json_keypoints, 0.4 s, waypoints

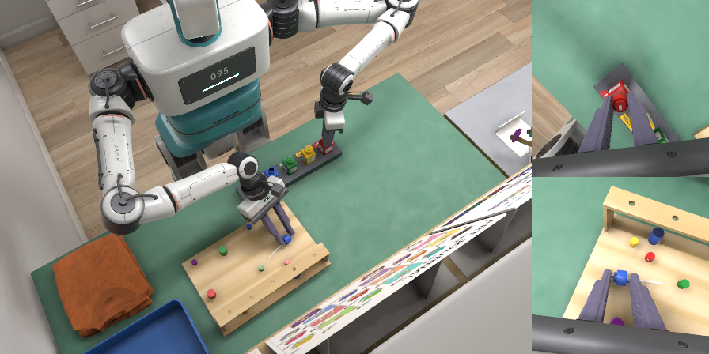R 476 -16 34, 54 14 -83, 26 -97 0, 29. L 302 237 92, 0 0 -100, 89 -46 0, 23. Base. Camera 836 -251 1178, -42 22 -88, 51 86 -3
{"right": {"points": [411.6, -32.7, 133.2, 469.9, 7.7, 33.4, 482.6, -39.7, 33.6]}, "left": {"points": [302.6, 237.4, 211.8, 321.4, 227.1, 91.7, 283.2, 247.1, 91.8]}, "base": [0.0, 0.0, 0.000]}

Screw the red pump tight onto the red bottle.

{"right": {"points": [412.6, -29.5, 157.5, 463.7, 6.5, 52.2, 481.3, -39.1, 56.6]}, "left": {"points": [302.6, 237.1, 211.8, 307.1, 228.2, 91.8, 297.1, 246.0, 91.9]}, "base": [-0.2, 0.0, 0.000]}
